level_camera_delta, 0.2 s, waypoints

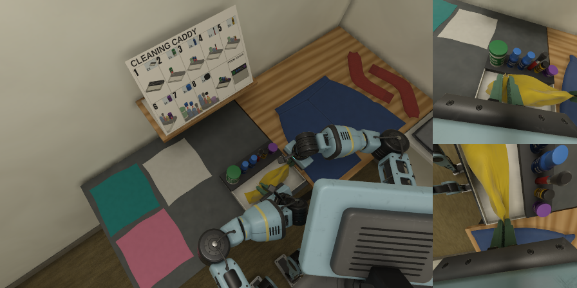R 325 1043 368, 0 100 1, -60 -1 80, 2. L 186 1029 258, -44 69 57, 80 0 61, 11. Base. Camera 1210, 0 92 40, 100 0 0

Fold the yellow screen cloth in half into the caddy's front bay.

R505511492500500500498 L506511492499500499494 B500500500
